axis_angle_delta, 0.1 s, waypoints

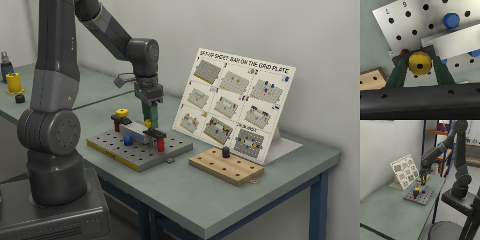R 365 193 972, 0 0 -100, -17 99 0, 46. Camera 66 -1233 1547, 25 90 -37, 95 -29 -7

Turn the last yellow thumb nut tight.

position: 0.0 0.0 -0.1; rotation: 0.13 -0.04 -0.99 0.2; gripper: 0.0
